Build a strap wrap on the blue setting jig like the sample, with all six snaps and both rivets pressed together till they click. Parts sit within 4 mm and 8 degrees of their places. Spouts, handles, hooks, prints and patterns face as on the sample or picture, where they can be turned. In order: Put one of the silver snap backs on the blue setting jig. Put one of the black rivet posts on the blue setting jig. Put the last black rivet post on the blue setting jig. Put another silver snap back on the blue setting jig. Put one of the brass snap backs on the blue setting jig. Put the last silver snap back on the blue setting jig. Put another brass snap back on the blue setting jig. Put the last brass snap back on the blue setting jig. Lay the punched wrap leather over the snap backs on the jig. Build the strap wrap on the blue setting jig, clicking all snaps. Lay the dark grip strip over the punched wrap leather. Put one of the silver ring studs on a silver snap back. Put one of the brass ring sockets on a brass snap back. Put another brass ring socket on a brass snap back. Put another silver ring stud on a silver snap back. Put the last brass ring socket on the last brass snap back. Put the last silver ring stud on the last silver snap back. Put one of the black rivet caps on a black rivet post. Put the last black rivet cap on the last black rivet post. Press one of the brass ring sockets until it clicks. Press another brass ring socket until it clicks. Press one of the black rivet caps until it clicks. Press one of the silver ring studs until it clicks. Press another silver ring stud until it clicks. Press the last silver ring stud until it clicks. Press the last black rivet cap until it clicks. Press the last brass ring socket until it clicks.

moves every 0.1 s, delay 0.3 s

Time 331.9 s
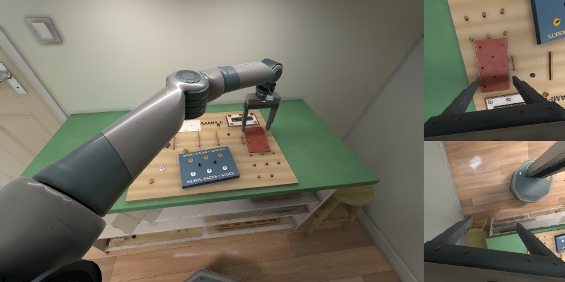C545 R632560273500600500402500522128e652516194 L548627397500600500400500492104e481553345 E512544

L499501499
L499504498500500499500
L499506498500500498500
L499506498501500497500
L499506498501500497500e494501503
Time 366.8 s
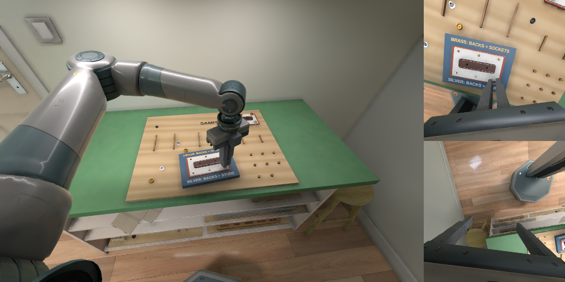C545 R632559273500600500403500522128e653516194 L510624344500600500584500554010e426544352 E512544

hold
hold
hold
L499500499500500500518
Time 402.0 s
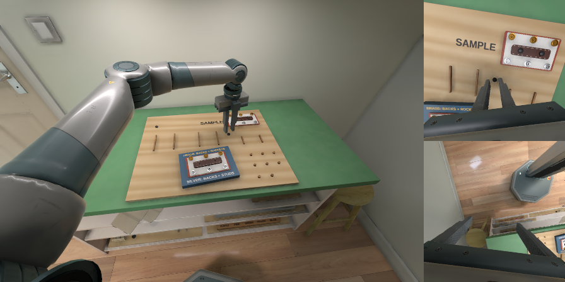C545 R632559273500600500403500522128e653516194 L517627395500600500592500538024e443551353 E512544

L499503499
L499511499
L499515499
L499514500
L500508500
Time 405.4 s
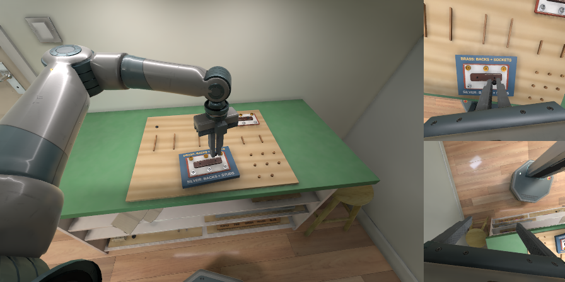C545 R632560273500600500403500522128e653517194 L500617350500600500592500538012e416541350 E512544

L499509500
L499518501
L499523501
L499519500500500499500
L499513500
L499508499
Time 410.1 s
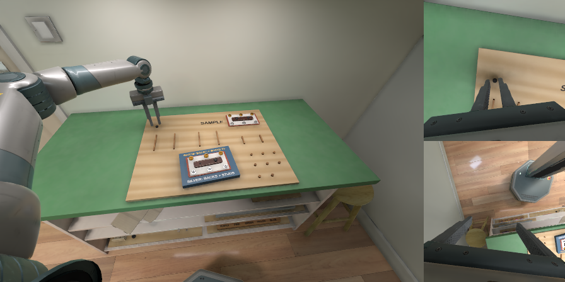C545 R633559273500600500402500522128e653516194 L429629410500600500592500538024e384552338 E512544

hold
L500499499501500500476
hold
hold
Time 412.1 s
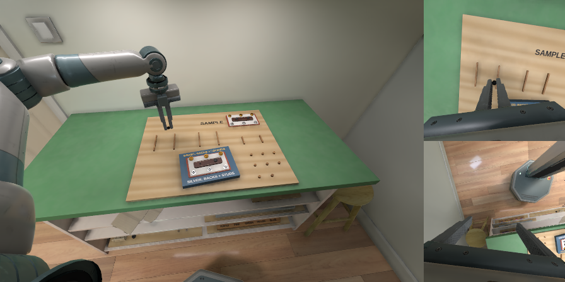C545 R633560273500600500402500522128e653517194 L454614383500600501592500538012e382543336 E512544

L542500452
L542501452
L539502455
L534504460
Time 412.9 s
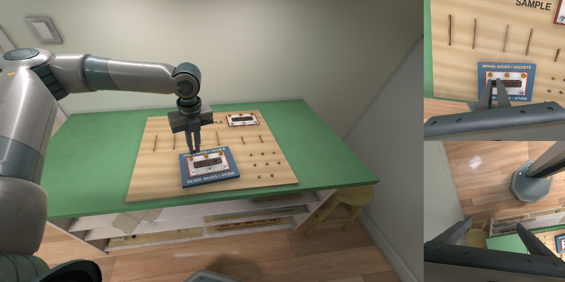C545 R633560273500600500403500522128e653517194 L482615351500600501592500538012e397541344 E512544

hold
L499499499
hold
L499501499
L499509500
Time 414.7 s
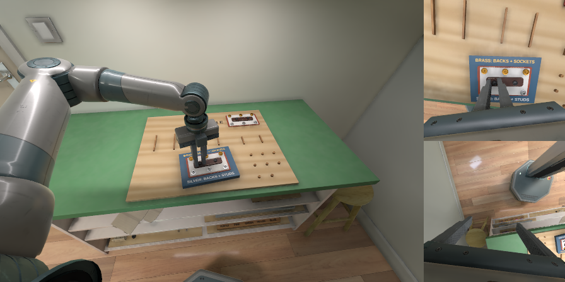C545 R633560273500600500402500522128e653517194 L486626347500600500592500538024e402546347 E512544

L499490499
L499486499
L499487499
L499491499
hold
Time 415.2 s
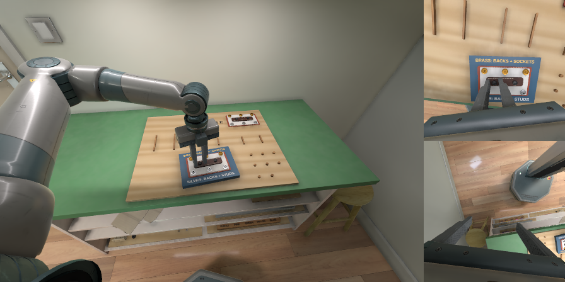C545 R633560273500600500403500522128e653517194 L486625347500600500592500538024e402546347 E512544

hold
hold
L504499509500500500475
L509500518
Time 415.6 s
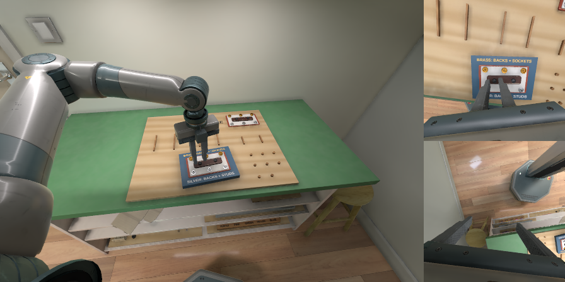C545 R633560273500600500403500522128e653517194 L486621347500600500592500538024e401544346 E512544

L513506525
L513512525
L509515517
L504514508
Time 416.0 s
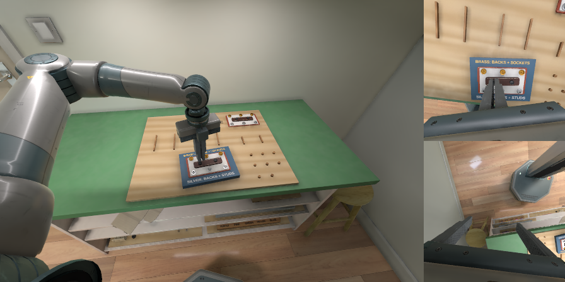C545 R633560273500600500403500522128e653517194 L487621350500600500592500538000e403544347 E512544

L500513501
L499512499
L499513499
hold
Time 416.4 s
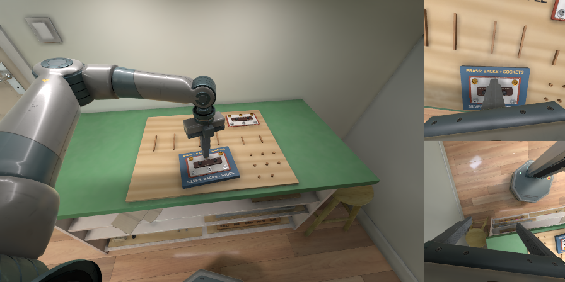C545 R632560273500600500403500522128e653517194 L491626357500600499592501538000e407547349 E512544

hold
hold
hold
L499502499e501497500
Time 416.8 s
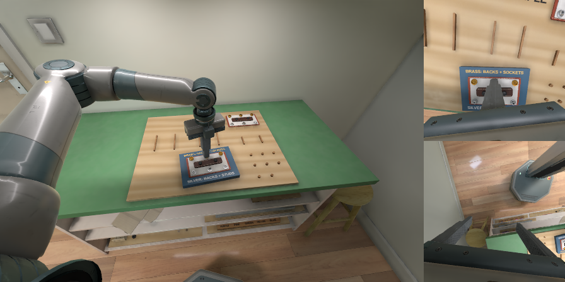C545 R633560273500600500403500522128e653517195 L492626358500600501592500538000e408548350 E512544

L501493499
L513490502
L527489505
L537495506
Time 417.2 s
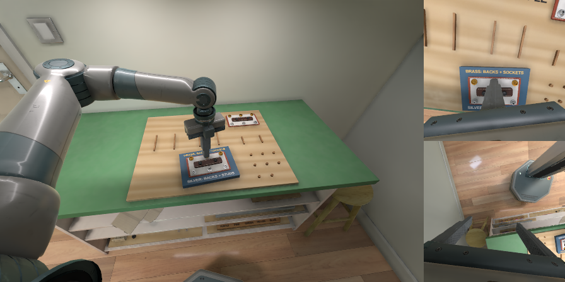C545 R633560273500600500403500522128e653516195 L491626358500600500592500538000e408547349 E512544

L538502507
L526508505
L511510503
L501512500
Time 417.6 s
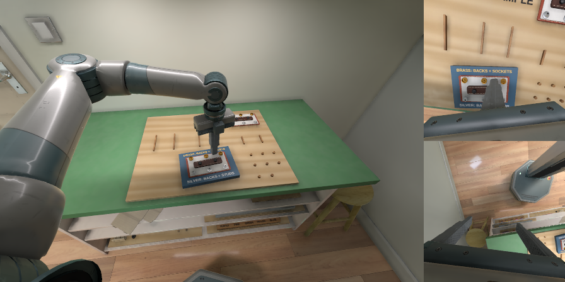C545 R633559273500600500403500522128e653517194 L501623359500600500592500538000e415545351 E512544

L498512499
L498513499
hold
hold
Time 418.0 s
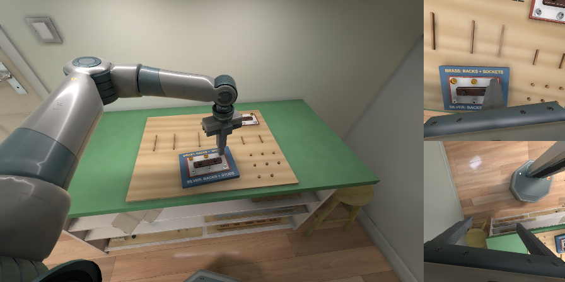C545 R632559273500600500402500522128e653516194 L506626360500600500592500538000e422548352 E512544

hold
hold
L498502499
L497493498e498491499
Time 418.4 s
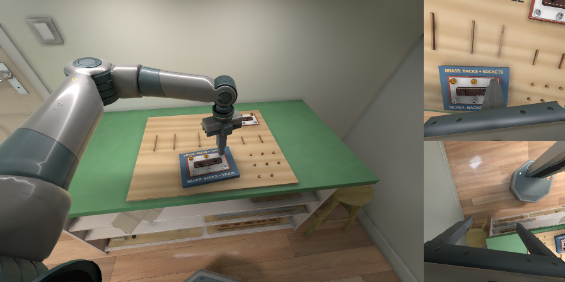C545 R633560273500600500403500522128e653517195 L506626361500600500592500538000e422548353 E512544

L493487490e493488498
L488484480
L484490473
L484499473
L489507482
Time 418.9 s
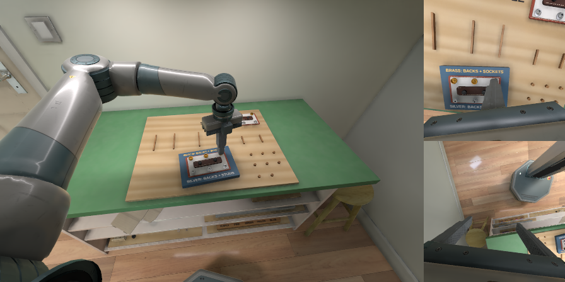C545 R632559273500600500403500522128e652516194 L505624359500600500592500538000e421545351 E512544

L494511491
L498513497
L499513499
L499512499
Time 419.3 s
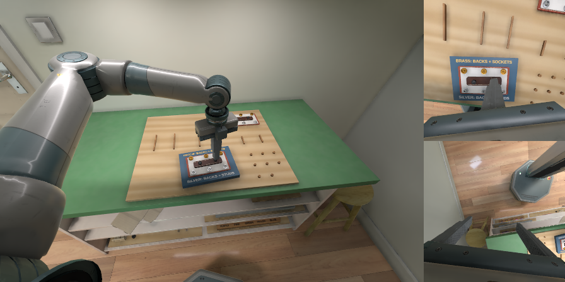C545 R632559273500600500402500522128e653516194 L501623351500600501592500538000e416545351 E512544

hold
hold
hold
hold
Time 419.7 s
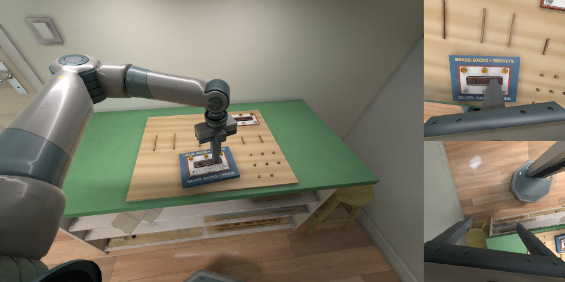C545 R633559273500600500403500522128e653517195 L501625351500600501592499538000e416546352 E512544

L498502499
L500493498
L507490493
L516490487
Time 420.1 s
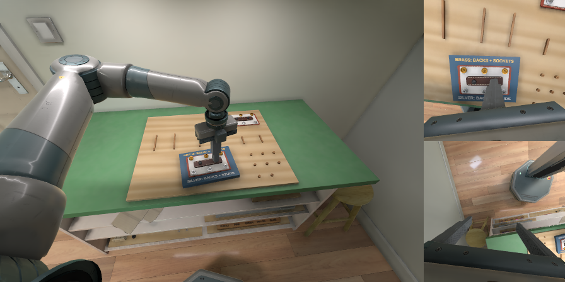C545 R633559273500600500403500522128e653516195 L501625351500600501592500538000e416546352 E512544

L523497482
L523505482e526502505
L516511487e521503503
L507513494e510507502
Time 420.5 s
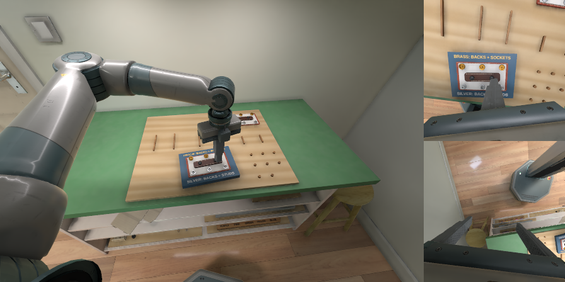C545 R633559273500600500403500522128e653516194 L504622348500600500592500538000e419545351 E512544

L500514498e503509501
L498512499
L499513499
hold
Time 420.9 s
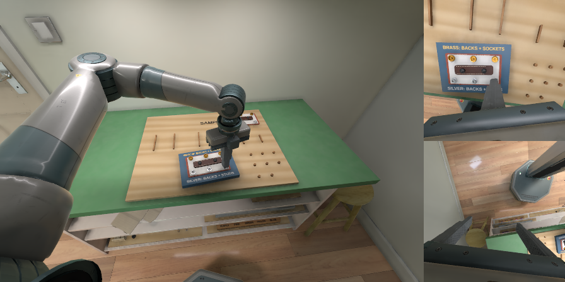C545 R632559273500600500402500522128e653516194 L509625344500600500592500538000e426546353 E512544

hold
hold
hold
L498502499
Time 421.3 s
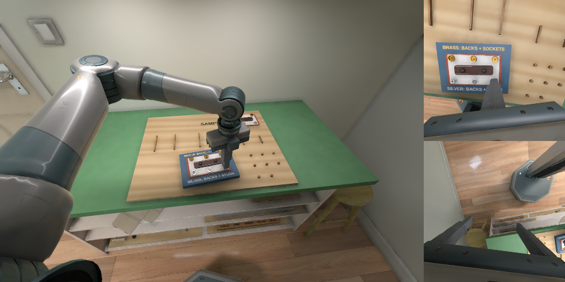C545 R633560273500600500402500522128e653517195 L510627345500600501592500538000e426547353 E512544

L496493499
L484490496
L471489493
L460495490
L460501490
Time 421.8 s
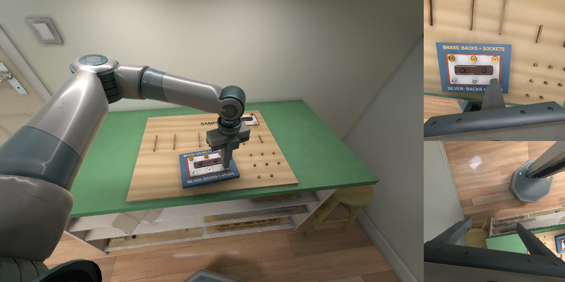C545 R633560273500600500403500522128e653517194 L509626344500600500592500538000e426546353 E512544

L472508493
L487511496
L497513498
L499513499
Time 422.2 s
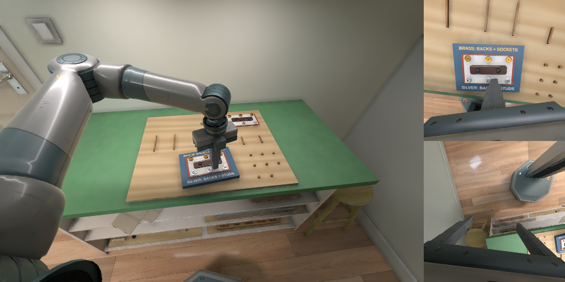C545 R632560273500600500402500522128e653517194 L498624342500600500592500538000e414546351 E512544

hold
L499513500
hold
hold
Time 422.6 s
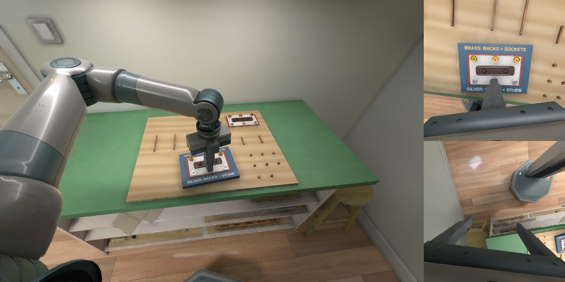C545 R633560273500600500403500522128e653517195 L495626341500600501592500538000e411548350 E512544

L499502500e501498500
L497493499
L485490496
L471489493
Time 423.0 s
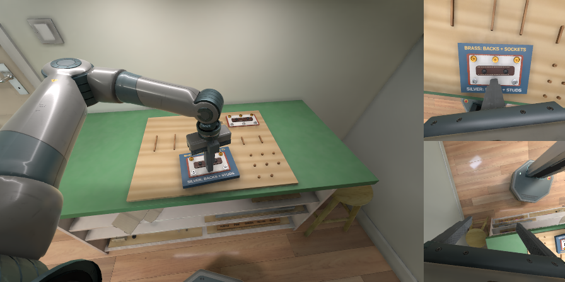C545 R633560273500600500403500522128e653517195 L495626342500600500592500538000e411548351 E512544

L461495490
L460502490
L473508493
L487511497
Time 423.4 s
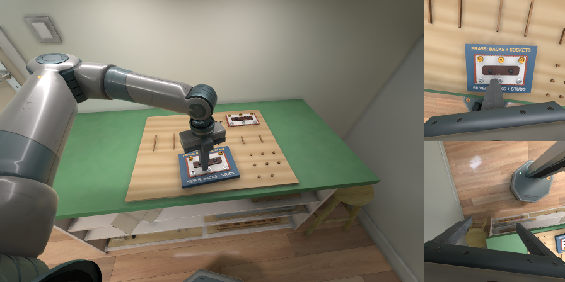C545 R632559273500600500403500522128e652516194 L489623339500600500592500538000e407544348 E512544

L497513499
L499513499
L499513499
hold
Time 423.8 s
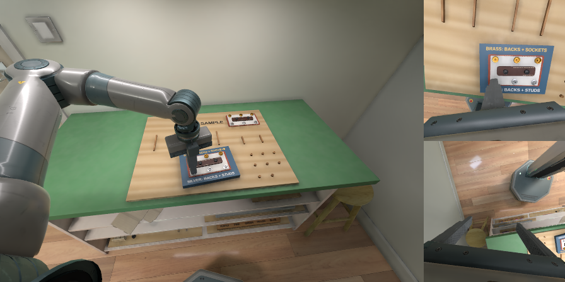C545 R633559273500600500403500522128e653516194 L481625338500600500592500538000e397546345 E512544

hold
hold
hold
L499502499
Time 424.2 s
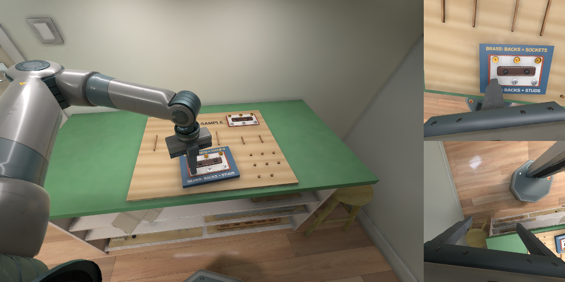C545 R633560273500600500403500522128e653517195 L480626338500600501592500538000e397547346 E512544

L500493501e500491500
L504488509e504488501
L510485518e509489503
L513491523
L514500524
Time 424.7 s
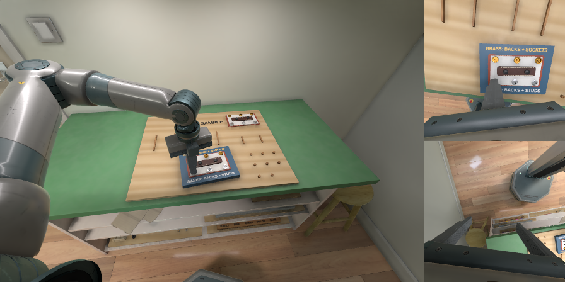C545 R633560273500600500403500522128e653516194 L480625338500600500592500538000e397546345 E512544

L509507517
L504511508
L500513501
L499513499
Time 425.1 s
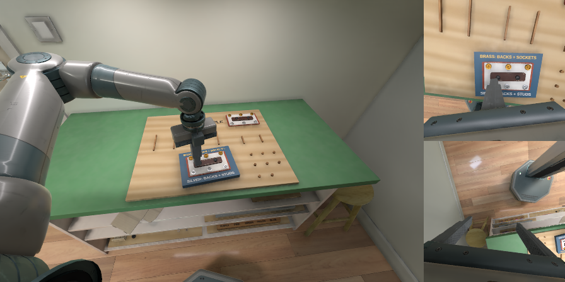C545 R633559273500600500403500522128e653516194 L484622345500600500592500538000e400543346 E512544

L498513499
hold
hold
hold
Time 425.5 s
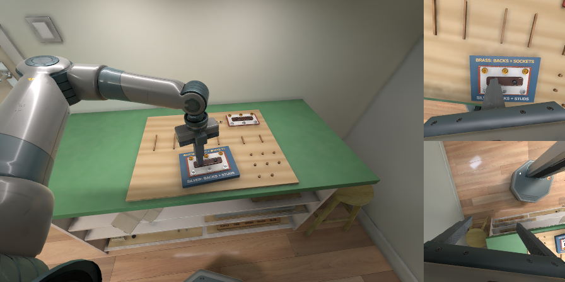C545 R633559273500600500403500522128e653516195 L486624348500600500592500538000e402545347 E512544

hold
L499502499
L497493500
L490490505
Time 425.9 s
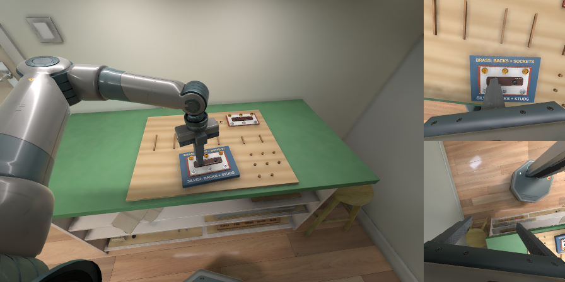C545 R633559273500600500403500522128e653516195 L486624348500600500592500538000e402545347 E512544

L481490511
L475498514
L474506515
L482512511
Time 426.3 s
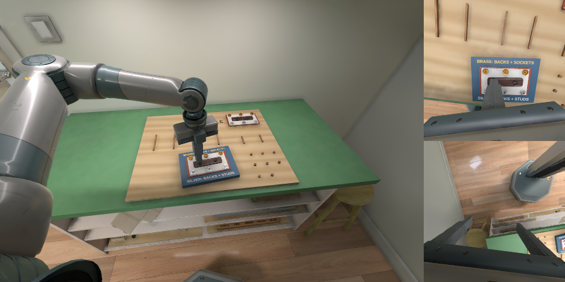C545 R633559273500600500403500522128e652516194 L484622348500600500592500538000e401544346 E512544

L491513506e494505498
L498514501
L500513499
hold
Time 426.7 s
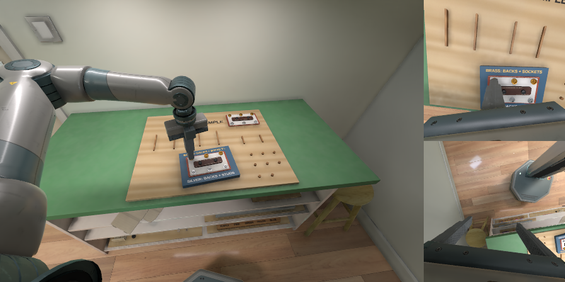C545 R633559273500600500402500522128e653516194 L477624353500600500592500538000e394546343 E512544

L499513499
hold
hold
hold
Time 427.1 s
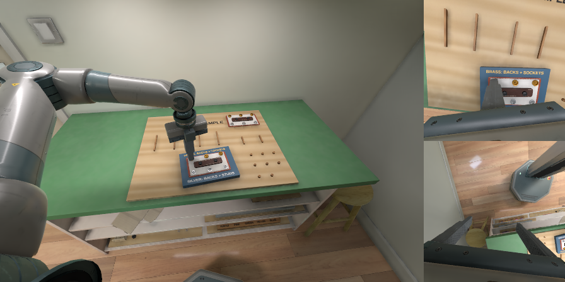C545 R633560273500600500402500522128e653517195 L477626355500600501592500538000e393547344 E512544

L499502499
L499491499
L499475499
L500462499
L500468498
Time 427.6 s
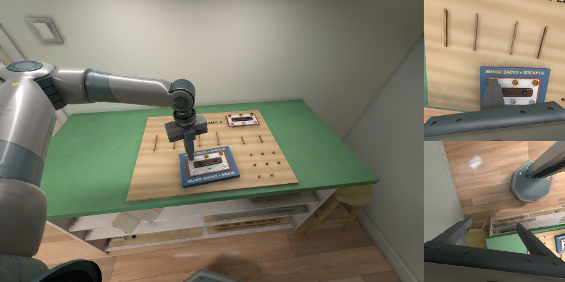C545 R633560273500600500403500522128e653516195 L477626354500600500592500538000e393547344 E512544

L499484498
hold
hold
hold
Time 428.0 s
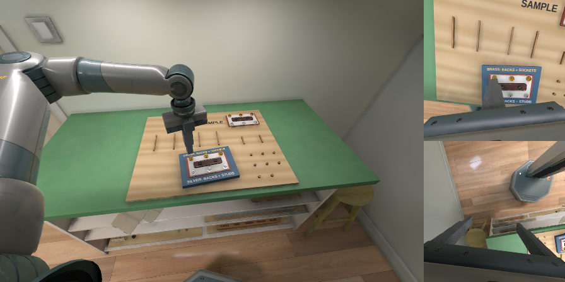C545 R633559273500600500403500522128e653517194 L477616354500600500592500538000e393542343 E512544

L499499499
hold
L497496499500500500540
L493491498500500500540
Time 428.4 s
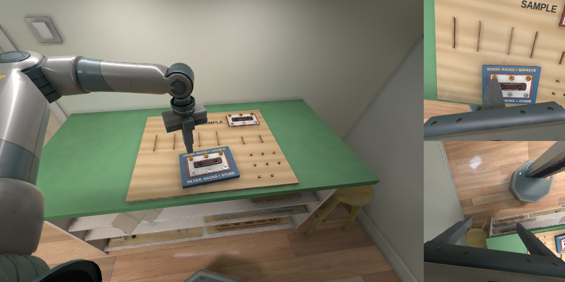C545 R633559273500600500403500522128e653516194 L477615354500600500592500538000e393541342 E512544

L486481496500500500540e487488492
L479469494500500500540e480482487
L475462493500500500540
L474462492500500500524
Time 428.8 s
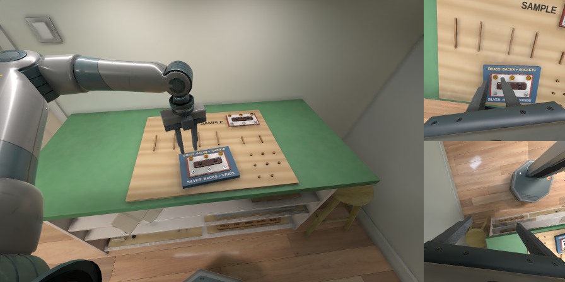C545 R633559273500600500403500522128e653517194 L475613353500600500592500538046e392541342 E512544

L478468493
L484477495
L490486497
hold
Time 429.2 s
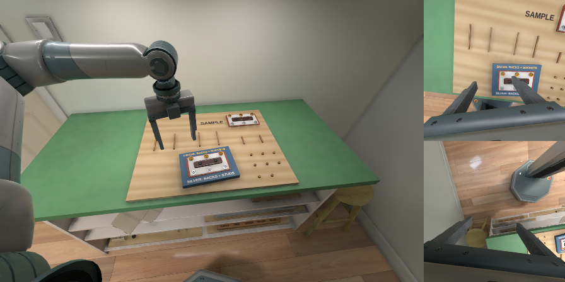C545 R633559273500600500403500522128e653517194 L467601351500600500592500538100e385535337 E512544

hold
hold
hold
hold
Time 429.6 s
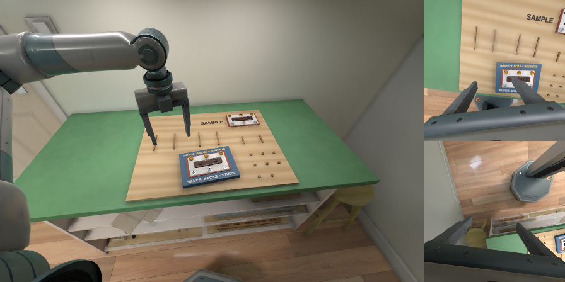C545 R633559273500600500403500522128e653516194 L464596350500600500592500538100e381532334 E512544

hold
hold
hold
hold
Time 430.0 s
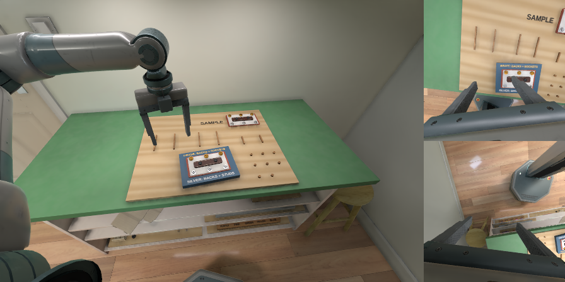C545 R633559273500600500403500522128e653516194 L464596350500600500592500538100e381532334 E512544

hold
hold
hold
hold
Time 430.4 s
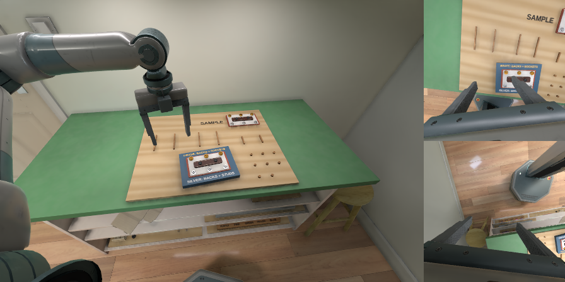C545 R633559273500600500403500522128e653516194 L464596350500600500592500538100e381532334 E512544

done
